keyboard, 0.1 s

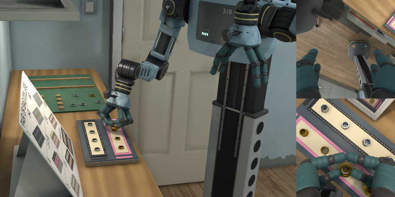R -104 591 1304, -25 90 -34, -81 0 58, 0, tips 19 -5 108, 19 8 108, -19 17 108, -19 -18 109. L 251 285 1006, 0 100 0, -72 0 70, 112, tips 19 66 131, 19 -66 131, -19 -66 131, -19 66 131. Base. Camera 1494, 2 34 94, 100 -5 0

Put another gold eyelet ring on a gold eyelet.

R> a1 f2
